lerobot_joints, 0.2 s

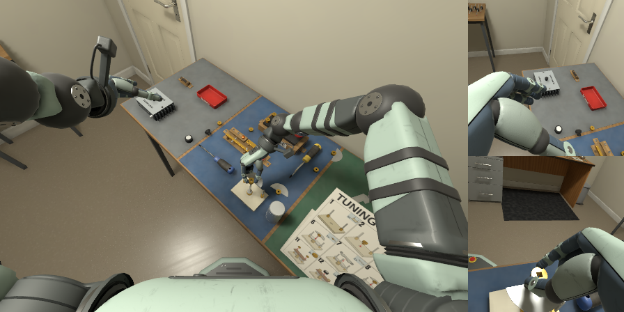R joints 101 10 23 77 -19 -55 -69, 414 -55 129, -53 -5 -85, -7 100 -1, 7, tips 14 26 105, 13 53 106, 6 38 55, -8 36 49. L joints 156 51 51 136 63 13 62, 485 199 432, 51 -58 -63, -62 -76 19, 81, tips 13 10 103, 18 -89 104, 3 -89 105, -11 -90 102. Torso joints 830. Base. Head 0 58. Camera 124 2 747, 53 0 -85, 0 -100 0
{"right_j1.pos": 101.3, "right_j2.pos": 10.5, "right_j3.pos": 23.2, "right_j4.pos": 77.3, "right_j5.pos": -18.6, "right_j6.pos": -55.3, "right_j7.pos": -68.7, "right_grip.pos": 9, "right_thumb_x.pos": 14.0, "right_thumb_y.pos": 25.6, "right_thumb_z.pos": 104.7, "right_index_x.pos": 12.7, "right_index_y.pos": 52.6, "right_index_z.pos": 105.8, "right_middle_x.pos": 5.6, "right_middle_y.pos": 37.5, "right_middle_z.pos": 55.2, "right_ring_x.pos": -8.2, "right_ring_y.pos": 35.5, "right_ring_z.pos": 49.1, "left_j1.pos": 155.8, "left_j2.pos": 50.8, "left_j3.pos": 51.3, "left_j4.pos": 135.9, "left_j5.pos": 63.5, "left_j6.pos": 12.8, "left_j7.pos": 61.8, "left_grip.pos": 100, "left_thumb_x.pos": 12.6, "left_thumb_y.pos": 10.3, "left_thumb_z.pos": 103.3, "left_index_x.pos": 17.8, "left_index_y.pos": -89.0, "left_index_z.pos": 104.3, "left_middle_x.pos": 3.4, "left_middle_y.pos": -89.5, "left_middle_z.pos": 105.3, "left_ring_x.pos": -10.6, "left_ring_y.pos": -90.1, "left_ring_z.pos": 102.1, "t1.pos": 830.2, "forward.pos": 0.0, "left.pos": 0.0, "turn_left.pos": 0.0, "pan.pos": 0.0, "tilt.pos": 58.1}

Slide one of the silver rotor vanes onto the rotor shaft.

{"right_j1.pos": 98.8, "right_j2.pos": 9.1, "right_j3.pos": 22.6, "right_j4.pos": 74.8, "right_j5.pos": -19.0, "right_j6.pos": -55.3, "right_j7.pos": -70.2, "right_grip.pos": 0, "right_thumb_x.pos": 14.0, "right_thumb_y.pos": 31.4, "right_thumb_z.pos": 103.1, "right_index_x.pos": 13.4, "right_index_y.pos": 46.3, "right_index_z.pos": 104.0, "right_middle_x.pos": 5.5, "right_middle_y.pos": 37.8, "right_middle_z.pos": 54.8, "right_ring_x.pos": -8.2, "right_ring_y.pos": 35.6, "right_ring_z.pos": 49.2, "left_j1.pos": 155.9, "left_j2.pos": 50.8, "left_j3.pos": 51.4, "left_j4.pos": 136.0, "left_j5.pos": 63.5, "left_j6.pos": 12.8, "left_j7.pos": 61.9, "left_grip.pos": 100, "left_thumb_x.pos": 12.6, "left_thumb_y.pos": 10.3, "left_thumb_z.pos": 103.3, "left_index_x.pos": 17.8, "left_index_y.pos": -89.0, "left_index_z.pos": 104.3, "left_middle_x.pos": 3.4, "left_middle_y.pos": -89.5, "left_middle_z.pos": 105.3, "left_ring_x.pos": -10.6, "left_ring_y.pos": -90.1, "left_ring_z.pos": 102.1, "t1.pos": 830.3, "forward.pos": 0.0, "left.pos": 0.0, "turn_left.pos": 0.0, "pan.pos": -0.1, "tilt.pos": 57.9}
